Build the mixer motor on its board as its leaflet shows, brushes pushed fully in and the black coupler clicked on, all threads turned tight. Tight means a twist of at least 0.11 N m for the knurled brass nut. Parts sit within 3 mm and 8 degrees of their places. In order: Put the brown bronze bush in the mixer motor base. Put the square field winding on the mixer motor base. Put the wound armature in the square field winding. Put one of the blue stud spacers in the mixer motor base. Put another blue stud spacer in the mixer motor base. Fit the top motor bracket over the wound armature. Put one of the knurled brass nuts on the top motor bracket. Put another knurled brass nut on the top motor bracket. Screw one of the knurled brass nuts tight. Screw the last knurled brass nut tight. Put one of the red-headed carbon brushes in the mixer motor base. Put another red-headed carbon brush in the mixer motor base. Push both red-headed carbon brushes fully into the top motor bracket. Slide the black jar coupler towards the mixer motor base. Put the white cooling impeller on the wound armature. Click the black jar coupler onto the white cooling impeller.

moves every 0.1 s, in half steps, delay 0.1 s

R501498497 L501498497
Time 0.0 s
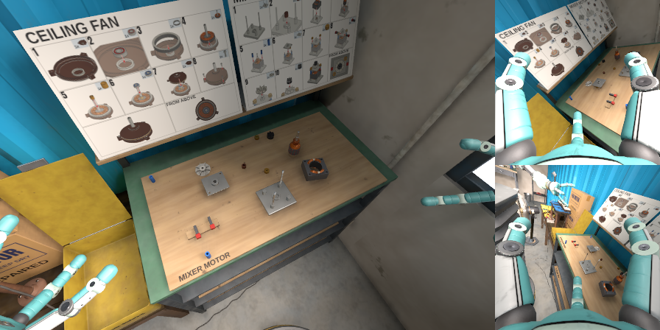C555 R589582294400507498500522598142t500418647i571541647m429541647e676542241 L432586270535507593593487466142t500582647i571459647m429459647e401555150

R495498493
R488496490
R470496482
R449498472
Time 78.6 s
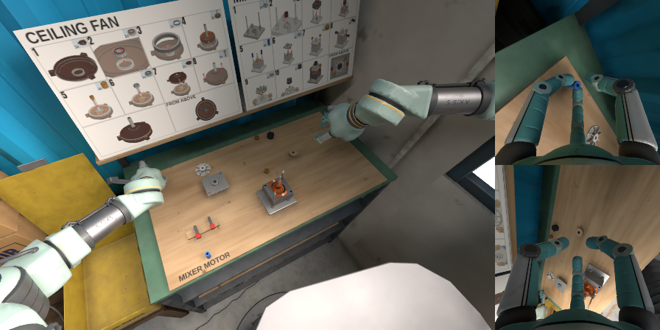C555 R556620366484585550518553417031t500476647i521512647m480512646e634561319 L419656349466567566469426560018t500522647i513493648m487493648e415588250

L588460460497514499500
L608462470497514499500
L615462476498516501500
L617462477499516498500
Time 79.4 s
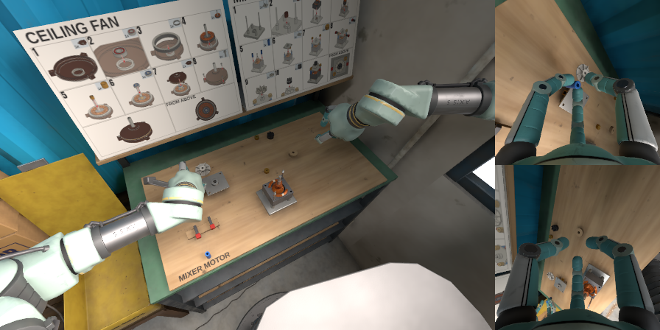C555 R556620366484585550518553417031t500476647i521512647m480512646e634561319 L457643338479569569480428566018t500522647i513493648m487493648e415585252

L617464475500516500500
L615464476500516500500e542502559
L614464474500516500500
L614462474500516500500
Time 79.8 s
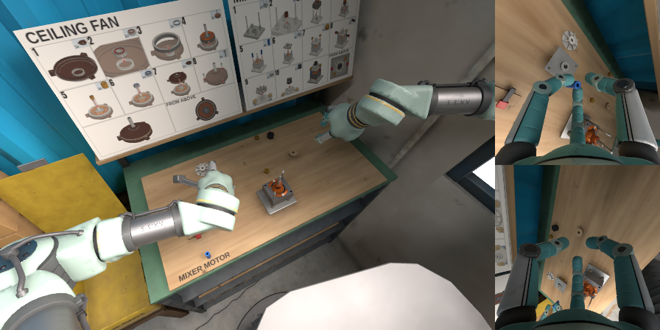C555 R556620366484585551518553417031t500476647i521512647m480512646e634561319 L479636333487569571487427568018t500522647i513493648m487493648e422587262

L616462473500514500500
L617464475500514500500
R501498497 L615464476502516499500
L609468476502516499500
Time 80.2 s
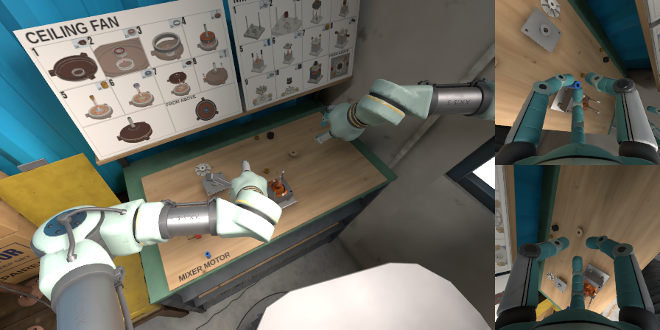C555 R556620366484585551518553417031t500476647i521512647m480512646e634561319 L501630329494569572494427568018t500522647i513493648m487493648e434588274

L600474477502516499500
L576492480503514501500
L544512487503510501500
L516520492502506499500
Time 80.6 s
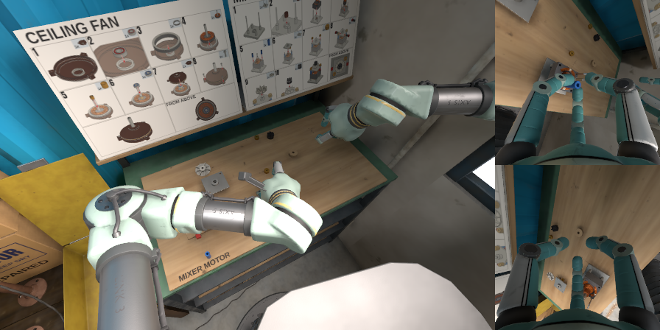C555 R557620366484585551518553417031t500476647i521512647m480512646e634561319 L518626325501568574501426568018t500522647i513493648m487493648e447589284

L500512496502504499500
L497502497
hold
hold
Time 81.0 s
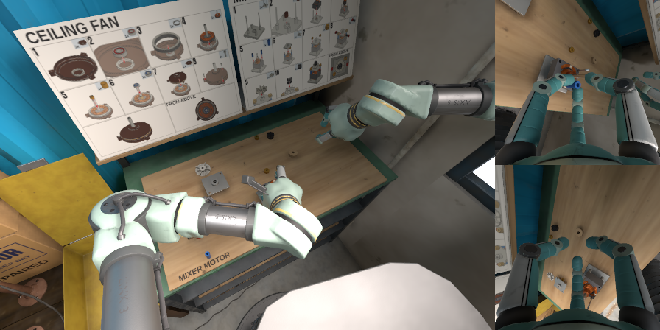C555 R556620366484585551518553417031t500476647i521512647m480512646e634561319 L519629325503567574502426567018t500522647i513493648m487493648e448591283

hold
hold
hold
L497498497
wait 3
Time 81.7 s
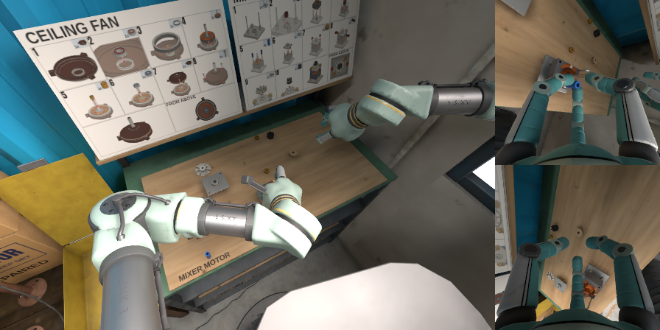C555 R556620366484585550518553417031t500476647i521512647m480512646e634561319 L519629325503567574502426567018t500522647i513493648m487493648e448591283

L497502493501500502500
L496508491
L496514491501500502500
L498516494503500501500
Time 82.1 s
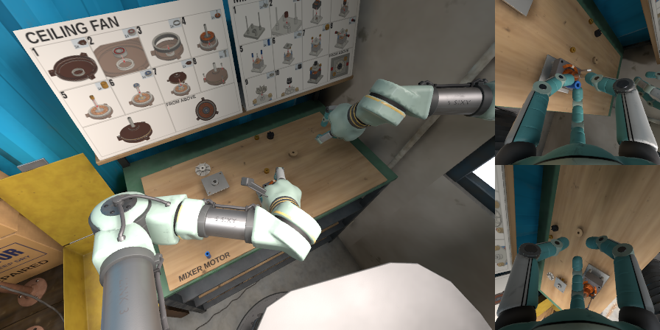C555 R557620366484585550518553417031t500476647i521512647m480512646e634561319 L519630324502567574503426567018t500522647i513493648m487493648e448592283

L499518496
L501522497
L501524497
L499524498
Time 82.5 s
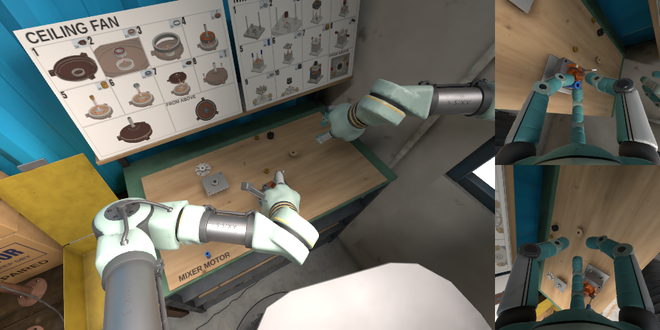C555 R556620366484585551518553417031t500476647i521512647m480512646e634561319 L519635324502566575503425566018t500522647i513493648m487493648e448595281

L499522496
L499522496
L500522496
L499520498
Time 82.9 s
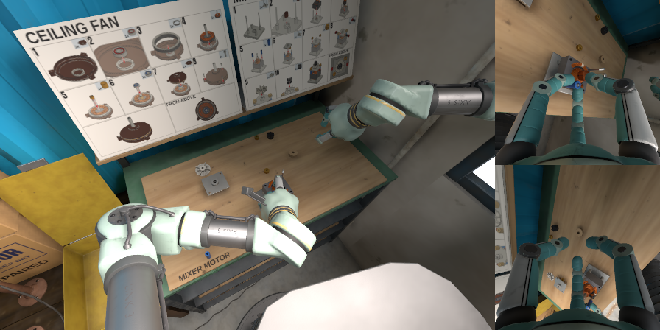C555 R556620366484585551518553417031t500476647i521512647m480512646e634561319 L519639324502566575503425566018t500522647i513493648m487493648e448598280

L499512498
L499506498
hold
hold
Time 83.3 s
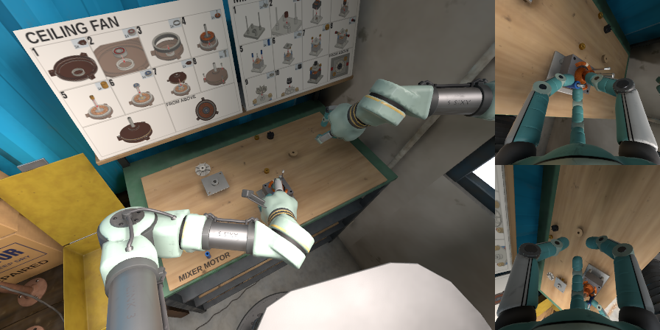C555 R556620366484585550518553417031t500476647i521512647m480512646e634561319 L519642324502566575503425566018t500522647i513493648m487493648e448599279

hold
Li498500499m502500499
Li499500500m501500500
Lt500502500i501499500m499499500
Lt500503500i503498500m497498500
Lt500503500m497498500
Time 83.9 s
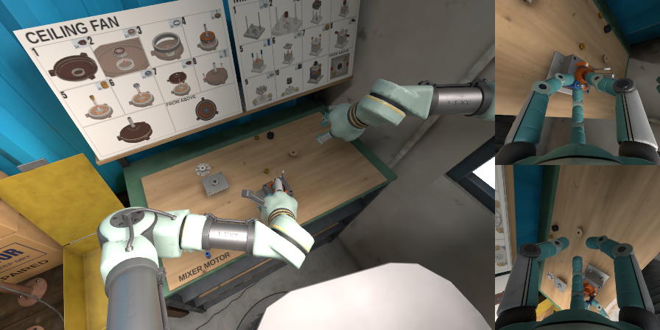C555 R556620366484585550518553417031t500476647i521512647m480512646e634561319 L519642324502566575503425566020t500523647i513493649m487493648e448599279

Lt500499500
Lt500497500i505497499m495497499
Lt500496500i504498499m497498499
Li502499499
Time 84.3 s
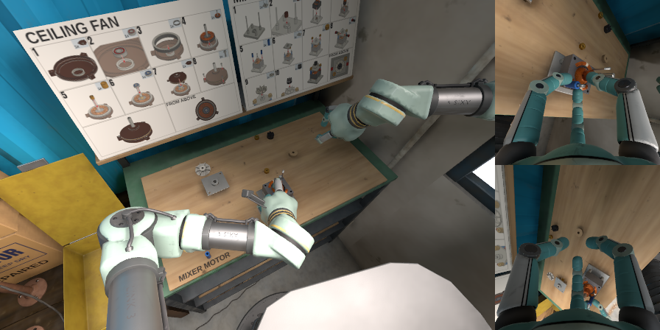C555 R556620366484585550518553417031t500476647i521512647m480512646e634561319 L519642324502566575503425566025t500523647i516491648m483491648e448599279

L499496496i500500499
L499492496
L499484498
L499476498
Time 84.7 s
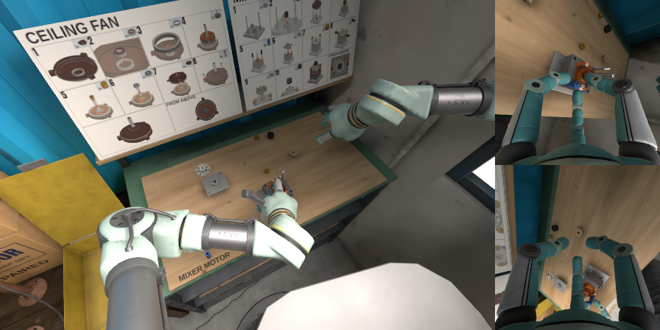C555 R556620366484585550518553417031t500476647i521512647m480512646e634561319 L518642324502566575503425566026t500521647i518490647m481489647e448599279

L501472497
L501476497
L499484498
hold
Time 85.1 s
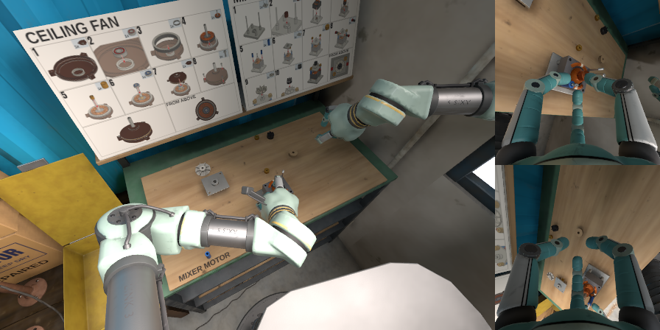C555 R556620366484585551518553417031t500476647i521512647m480512646e634561319 L519638324502566575503425566026t500521647i518490647m481489647e448597280

hold
hold
L498482484498504501500t500502500i501499500m499499500
L495470470498508501500
L473478452498514501500t500501500
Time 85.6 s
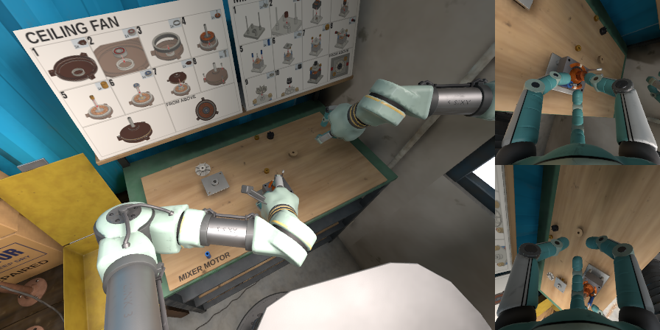C555 R556620366484585550518553417031t500476647i521512647m480512646e634561319 L518637324502566575504425566027t500521647i518490647m481489647e447597280

L448498441496520500500
L420518436496524500500
L408528437496524500500
L402534439497524499500
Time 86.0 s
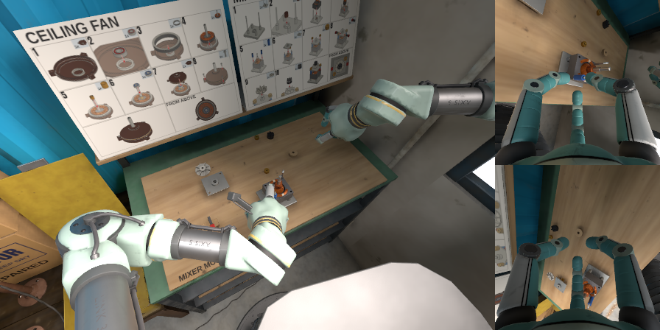C555 R557620366484585550518553417031t500476647i521512647m480512646e634561319 L511635314511568573512427567029t500522647i519489647m480489647e434593272

L402536439499526498500
L402536439499526498500
L405536440499526498500
L408534443501526497500
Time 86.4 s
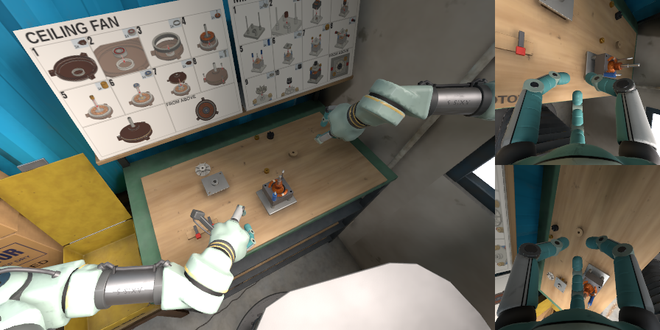C555 R556620366484585551518553417031t500476647i521512647m480512646e634561319 L492643303522569569522427565029t500522647i519489647m480488647e413586247

L414532447501524497500
L427528453501520497500
L441522463501516497500
L460514473501512497500
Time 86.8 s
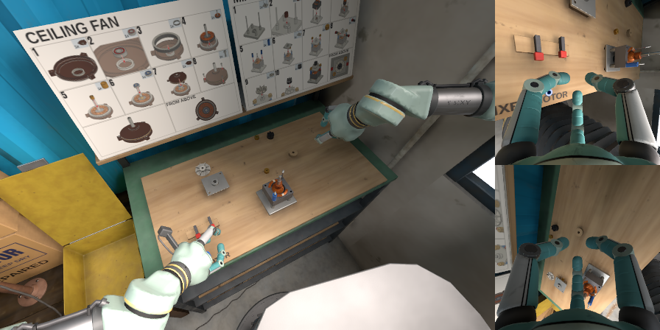C555 R556620366484585551518553417031t500476647i521512647m480512646e634561319 L475649293533568565531427561029t500522647i519489647m480488647e403577222

L477508483
L490502491500504500500
hold
hold
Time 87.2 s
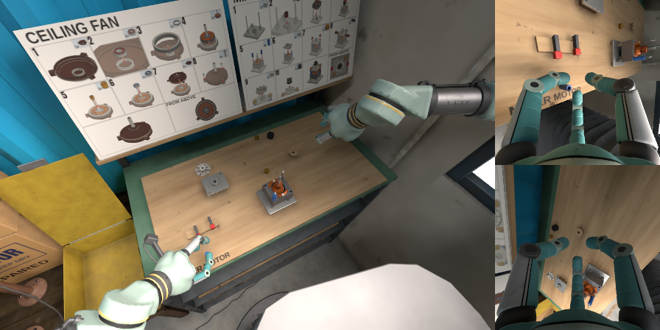C555 R556620366484585551518553417031t500476647i521512647m480512646e634561319 L470651289538567564533426558029t500522647i519489647m480488647e402574214

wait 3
L504498500
hold
L504498500
hold
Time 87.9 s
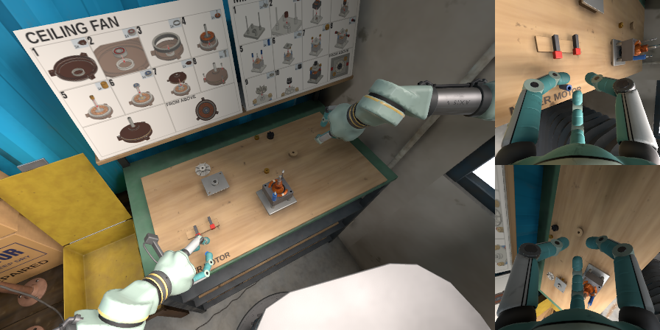C555 R556620366484585551518553417031t500476647i521512647m480512646e634561319 L470651290538567564534426558029t500522647i519489647m480488647e402574215

hold
hold
L507504495
L511514494
L512528493
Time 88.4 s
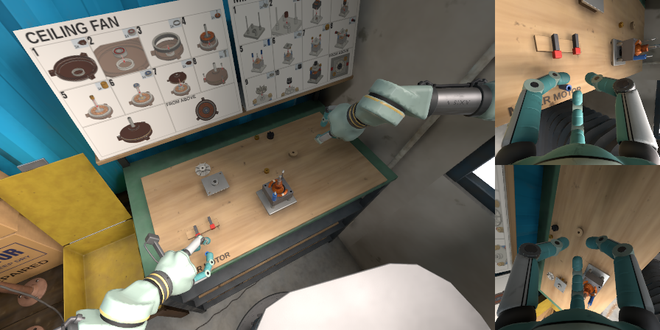C555 R556620366484585551518553417031t500476647i521512647m480512646e634561319 L470652289538567564534426558029t500522647i519489647m480488647e402574215

L512536493
L509530495
L505520496
hold
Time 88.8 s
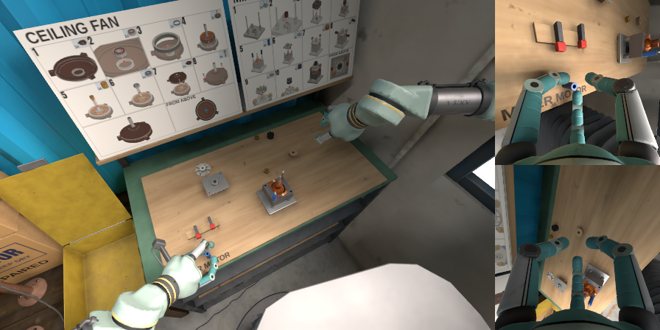C555 R556620366484585551518553417031t500476647i521512647m480512646e634561319 L472658289538567564534426558029t500522647i519489647m480488647e403579217

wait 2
Li498502500m502502500
hold
Li497501500m502502500
Li497501500m503501500
Li497501500m503501500
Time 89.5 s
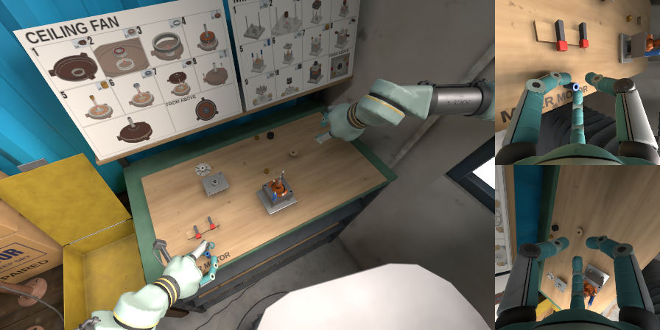C555 R556620366484585551518553417031t500476647i521512647m480512646e634561319 L472659289538567564534426558025t500522647i517490647m482490647e403580217

Li498502500
Li498502500m503502500
Li498502500m503502500
Li497501500m503502500
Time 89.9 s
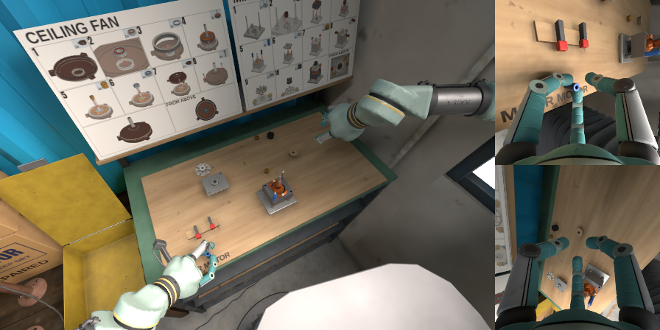C555 R556620366484585551518553417031t500476647i521512647m480512646e634561319 L472659289538567564534426558021t500522647i514492647m486492647e403580217

Li497501500m504502499
Li497501500m504502499
Li496501499m505502498
Li495501499
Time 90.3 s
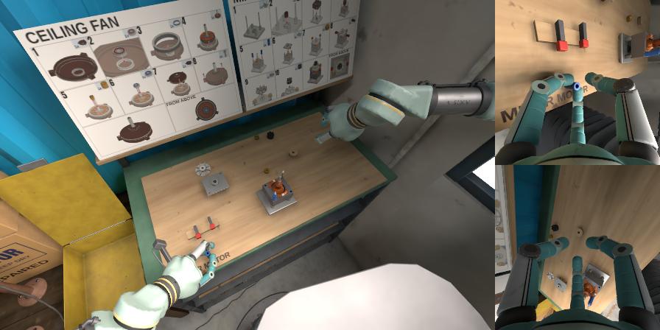C555 R556620366484585551518553417031t500476647i521512647m480512646e634561319 L472659289538567564534426558019t500522647i513493648m487493647e403580217

L502494499m504501499
L504484500
L518468514500498500500
L541450534501496502500
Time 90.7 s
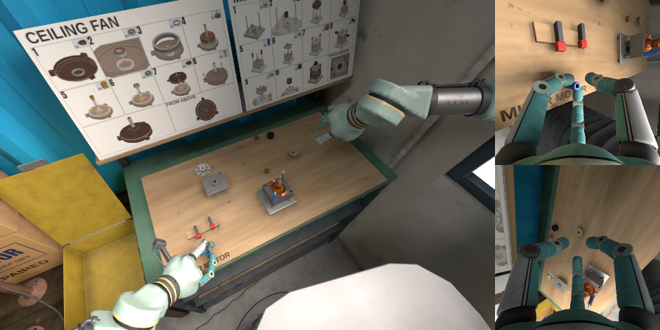C555 R556620366484585551518553417031t500476647i521512647m480512646e634561319 L472658289538567564534426558018t500522647i513493648m487494648e403579217

L565438552500494500500e513500585
L577432561500492500500e521500607
L581430566500492500500
L581430566501492502500
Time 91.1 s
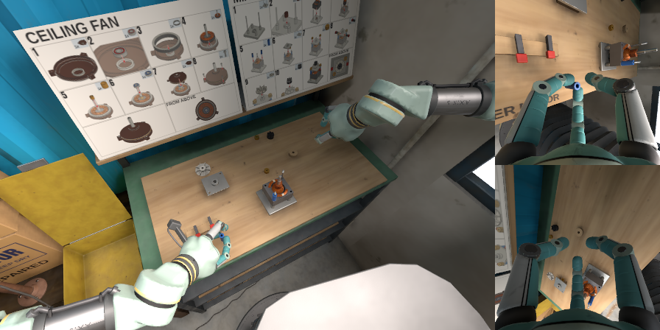C555 R556620366484585551518553417031t500476647i521512647m480512646e634561319 L484647299535567565531426560018t500522647i513493648m487494648e405579230

L581430566501492502500
L581430566500490500500
L581428566500490500500
L581428566500492500500
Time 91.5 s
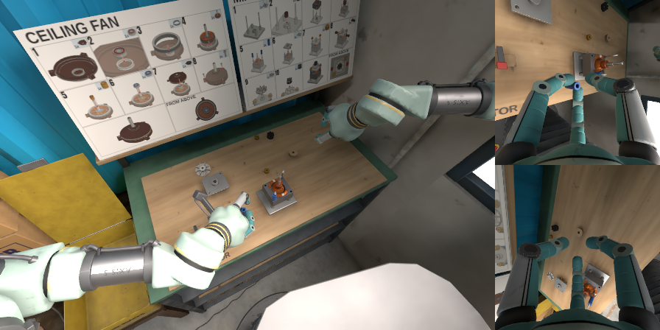C555 R556620366484585551518553417031t500476647i521512647m480512646e634561319 L499634312531568567528426562018t500522647i513493648m487494648e413577253

L579432566500492500500
L576438565500492500500
L570450561500492500500
L562462558502492499500
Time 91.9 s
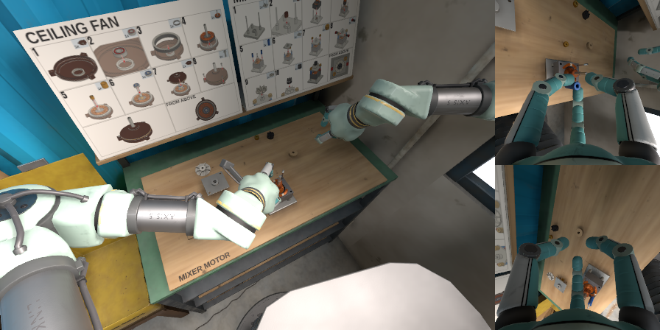C555 R556620366484585551518553417031t500476647i521512647m480512646e634561319 L513622324528568568525427563018t500522647i513493648m487494648e427570273

L552480553502490499500
L543500550502490499500
L533518547500492500500
L523532543500492500500
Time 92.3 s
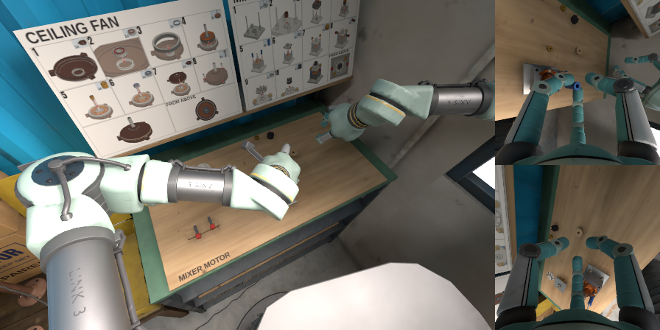C555 R557620366484585551518553417031t500476647i521512647m480512646e634561319 L523620335523567570521426564018t500522647i513493648m487494648e440567284

L515538535502494499500
L510540526502494499500
L505532519
L502520512
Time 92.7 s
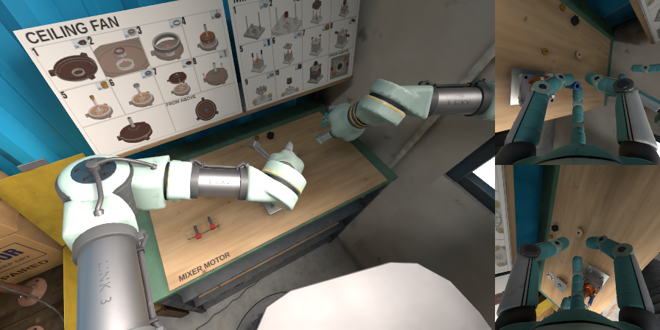C555 R556620366484585550518553417031t500476647i521512647m480512646e634561319 L526627342521567571518426565018t500522647i513493648m487494648e446572287

L500510506500498500500
hold
hold
hold
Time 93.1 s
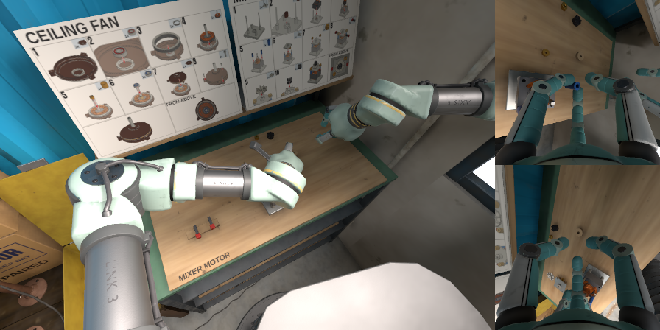C555 R557620366484585551518553417031t500476647i521512647m480512646e634561319 L526629344520567571517426565018t500522647i513493648m487494648e447575288

hold
hold
L499496496
L496496495
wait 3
L499506496502500506500
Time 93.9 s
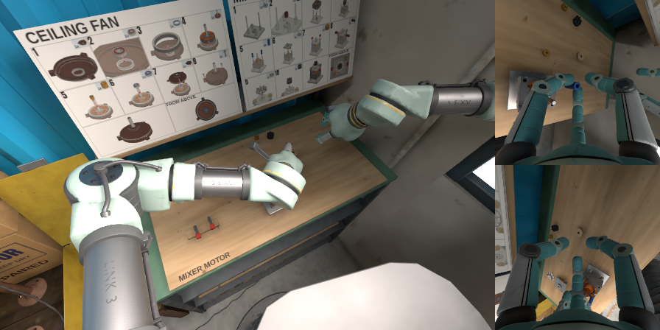C555 R556620366484585551518553417031t500476647i521512647m480512646e634561319 L526629343520567571517426565018t500522647i513493648m487494648e447575288

L499512496504500509500
L500520496
L499520498
L499524496
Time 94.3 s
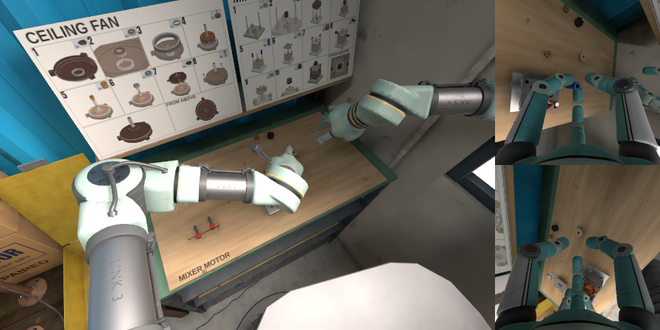C555 R557620366484585550518553417031t500476647i521512647m480512646e634561319 L526632343517567572520426564018t500522647i513493648m487494648e448576288

L499526496
L499530496
L499528498
L499526498
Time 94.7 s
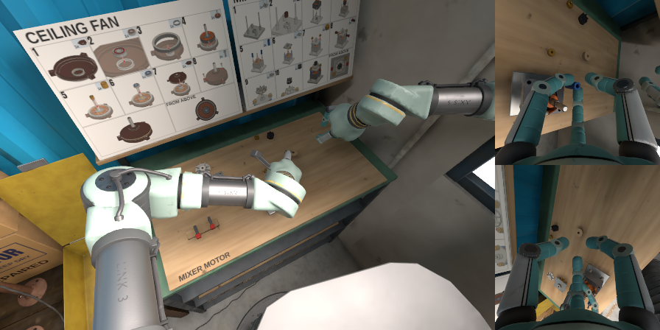C555 R556620366484585551518553417031t500476647i521512647m480512646e634561319 L526638343517567572520426564018t500522647i513493648m487494648e449580288

L499522498
L499516496
L499510496
L499504498
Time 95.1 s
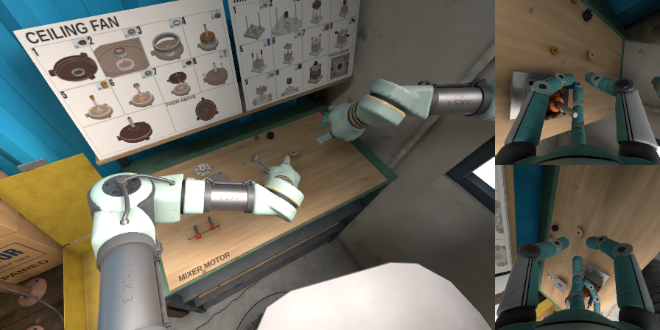C555 R557620366484585550518553417031t500476647i521512647m480512646e634561319 L526642343517567572520426564018t500522647i513493648m487494648e449584287

hold
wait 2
Li498500499m502500499
L499496496i499500500m500500501
Lt500502500i501499500m499499500
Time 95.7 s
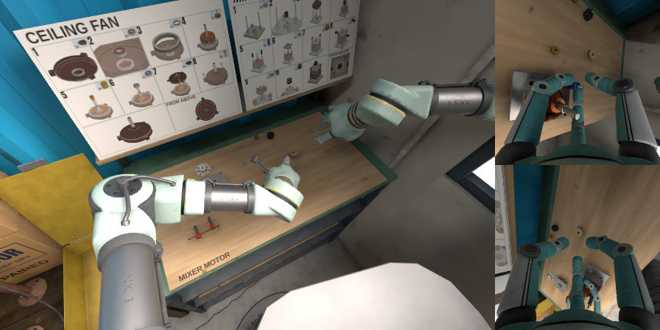C555 R557620366484585551518553417031t500476647i521512647m480512646e634561319 L526643343517567572520426564018t500522647i513493648m487494648e450584287

Lt500503500i503498500m498498500
Lm497498499
Lt500499500
Lt500496500i505497499m495497499
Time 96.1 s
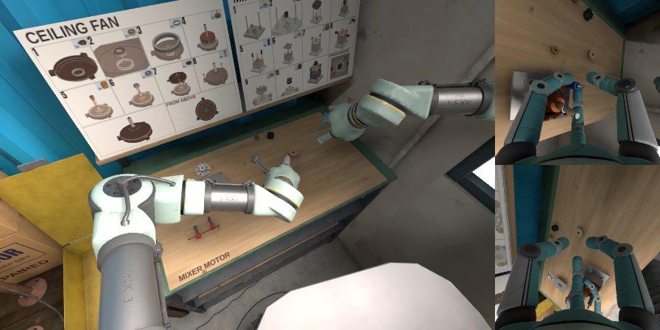C555 R557620366484585551518553417031t500476647i521512647m480512646e634561319 L526643343517567572520426564023t500525647i515492648m485492648e450584287

Li503497499m497498499
L499496498i502498499
Lm500499500
L499492498
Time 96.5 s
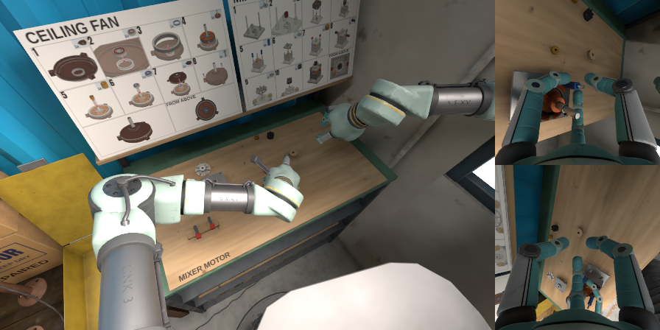C555 R557620366484585550518553417031t500476647i521512647m480512646e634561319 L526642343517567572520426564026t500521647i518489647m481490647e450584287

L499484498
L499476498
L499472496
L500476496
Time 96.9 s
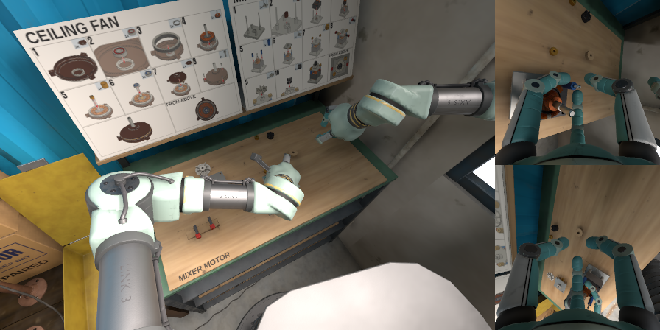C555 R557620366484585550518553417031t500476647i521512647m480512646e634561319 L526640343517567572520426564026t500521647i518489647m482489647e449583287

hold
L499492498
hold
hold
L499472498494498500500t500504500i503498500m497498500
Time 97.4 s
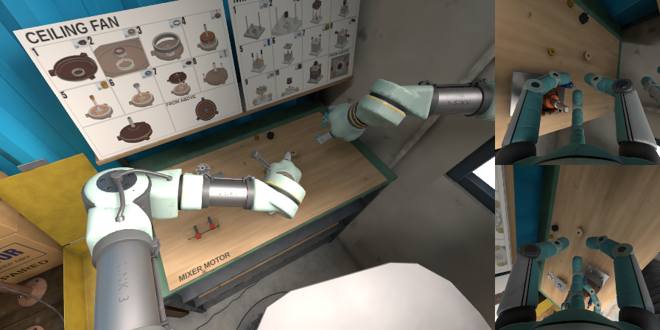C555 R557620366484585551518553417031t500476647i521512647m480512646e634561319 L526638343517567572520426564026t500521647i519489647m482489647e449581288

L497448499487494499500t500506500i504497500m495497500
L489430500477490496500
L476438498468488495500t500502500
L449462500462484495500
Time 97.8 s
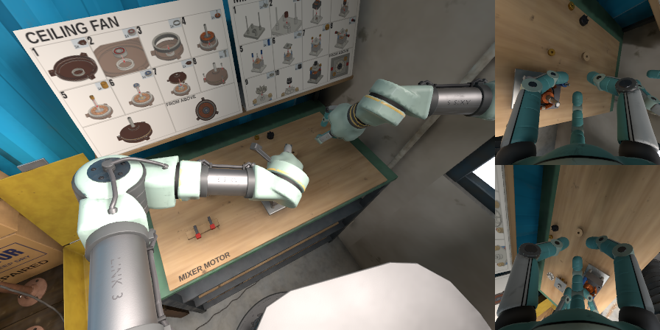C555 R556620366484585550518553417031t500476647i521512647m480512646e634561319 L525631343515572567518431570035t500526647i522487647m478487647e449573289

L423492499460482496500
L401518499460482496500
L390532499463482497500
L386540498463482499500
